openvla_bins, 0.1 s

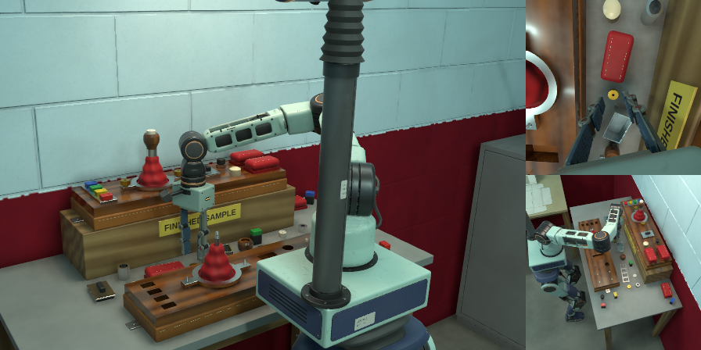R -181 194 1569, -3 95 32, -82 -20 53, 41. Base. Camera 751, 3 -95 -32

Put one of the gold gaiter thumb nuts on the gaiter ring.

128 135 131 128 128 128 76 128 128 128
